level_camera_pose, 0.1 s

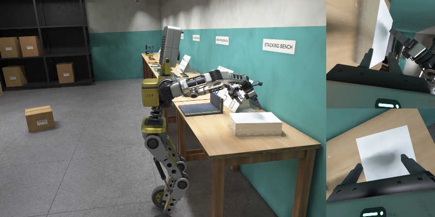R 629 530 1660, 48 87 -12, -11 -8 -99, 110. L 557 530 1813, 26 45 -86, -5 -88 -47, 42. Base. Camera 700, -1 30 95, 100 4 0
R657633665548587488489492401110 L639633703526545414495412453042 B500500500

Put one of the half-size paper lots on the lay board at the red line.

R657632665548587488489492401110 L639632703526545414495412453042 B523500491
